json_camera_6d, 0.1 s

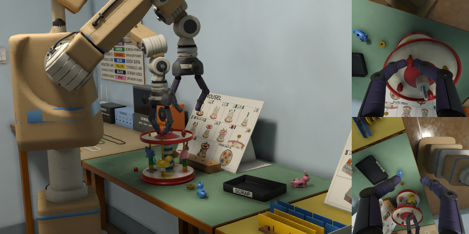R 39 -29 1473, 3 98 19, -97 8 -21, 37, tips 0 -27 145, 0 27 146. L -52 50 1793, 4 98 19, -78 -9 62, 9, tips 0 12 145, 0 -14 146. Base. Camera 1356, -3 -98 -18
{"right": {"position": [0.039, -0.029, 1.473], "rotation": [0.223, 0.175, -0.959, -0.974, 0.075, -0.212], "gripper": 0.037, "thumb": [0.000, -0.027, 0.145], "index": [0.000, 0.027, 0.146]}, "left": {"position": [-0.052, 0.050, 1.793], "rotation": [-0.627, 0.167, -0.761, -0.778, -0.090, 0.621], "gripper": 0.009, "thumb": [0.000, 0.012, 0.145], "index": [0.000, -0.014, 0.146]}, "base": [0.000, 0.000, 0.000]}

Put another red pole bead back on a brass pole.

{"right": {"position": [0.039, -0.029, 1.473], "rotation": [0.223, 0.174, -0.959, -0.974, 0.075, -0.212], "gripper": 0.038, "thumb": [0.000, -0.027, 0.146], "index": [0.000, 0.028, 0.146]}, "left": {"position": [-0.052, 0.054, 1.794], "rotation": [-0.627, 0.166, -0.761, -0.778, -0.089, 0.621], "gripper": 0.000, "thumb": [0.000, -0.019, 0.124], "index": [0.000, 0.032, 0.112]}, "base": [0.000, 0.000, 0.000]}
